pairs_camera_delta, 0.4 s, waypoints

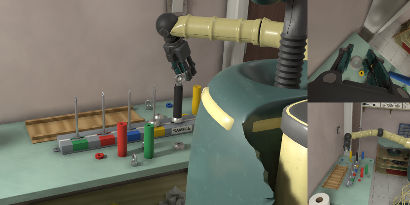R 123 -117 1752, 32 67 67, 75 26 -61, 39. Base. Camera 709, 2 -92 -38

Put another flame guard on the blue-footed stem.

position x=-89 y=+4 z=-120 rotation rx=+0.1 ry=-15.0 rz=-5.4 grip=-3 | base forward=+0 left=+0 turn_left=+0.0
